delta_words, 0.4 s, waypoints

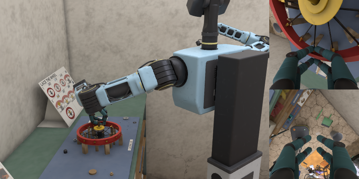R 402 350 1557, 0 100 0, 80 0 59, 13, tips 19 -14 131, 19 15 131, -19 15 131, -19 -14 131. L -181 597 1360, 37 90 21, -92 39 -5, 0, tips 19 7 129, 19 -8 130, -19 -5 129, -19 5 129. Base. Camera 683, -1 30 95, 100 2 0

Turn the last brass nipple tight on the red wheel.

R right 0t500501500i500500500m500499500 L left 6 down 4 tipnear 4 ccw 7 tipright 24t500488494i500523486m500520488r500480488 B500500500
